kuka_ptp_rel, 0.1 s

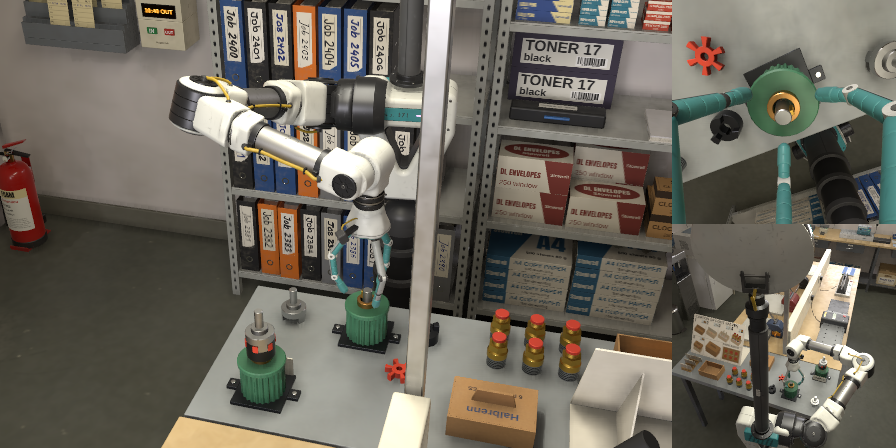R joints -64 147 72 107 -73 80 40, 447 -48 120, 0 0 -100, -87 -49 0, 75, tips 0 -44 199, 38 22 199, -38 22 199. Torso joints 317. Base. Camera 1714 72 1077, -84 -12 -53, -14 99 0

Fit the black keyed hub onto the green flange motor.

PTP_REL {A1 2.03, A2 -1.13, A3 -1.19, A4 1.17, A5 1.24, A6 -0.24, A7 -0.59}
GRIP(77.9)
